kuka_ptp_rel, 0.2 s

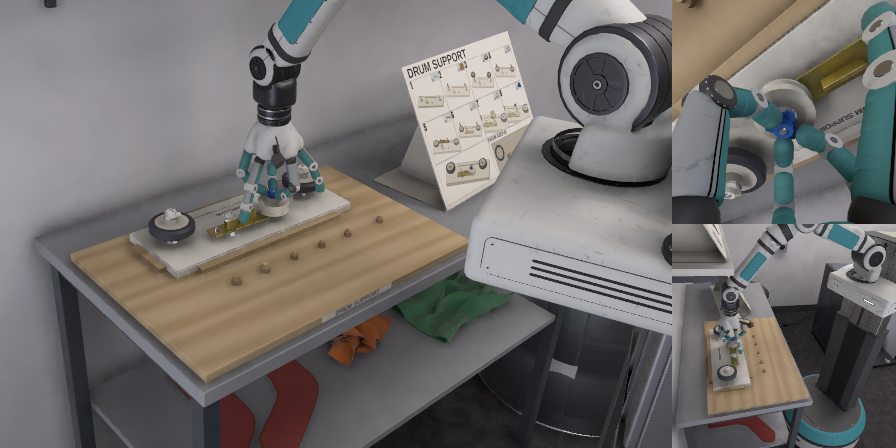R joints 23 61 82 -1 38 1, 616 -236 73, -1 -1 -100, 92 -39 -1, 19, tips 0 -16 132, 90 -30 145, 11 15 133, -11 14 133, -90 -29 145. Torso joints 858. Base. Camera 43 900 748, 32 -81 -50, -91 -40 7

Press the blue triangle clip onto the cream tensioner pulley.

PTP_REL {A1 0.01, A2 0.74, A3 -0.58, A4 -0.02, A5 -0.12, A6 0.01}
GRIP(4.0)
